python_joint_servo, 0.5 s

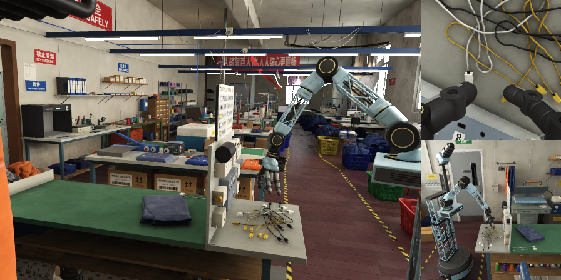R joints 14 47 23 112 -31 17 -109, 709 87 186, 16 14 -98, -76 65 -3, 31, tips 0 -29 176, 30 122 159, 0 25 178, -30 125 157. Torso joints 709. Base. Camera 139 1655 702, 50 -85 -15, -86 -51 3
arm.servo_j([0.246, 0.814, 0.406, 1.950, -0.544, 0.292, -1.904])
arm.gripper.move(0.031)
arm.move_thumb(0.000, -0.029, 0.176)
arm.move_index(0.030, 0.122, 0.159)
arm.move_middle(0.000, 0.025, 0.178)
arm.move_ring(-0.030, 0.125, 0.157)
torso.move(0.709)
base.move(0.000, 0.000, 0.000)

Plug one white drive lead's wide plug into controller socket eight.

arm.servo_j([0.449, 1.085, 0.580, 1.820, -0.628, 0.166, -2.256])
arm.gripper.move(0.028)
arm.move_thumb(0.000, -0.028, 0.176)
arm.move_index(0.030, 0.125, 0.156)
arm.move_middle(0.000, 0.024, 0.178)
arm.move_ring(-0.030, 0.126, 0.156)
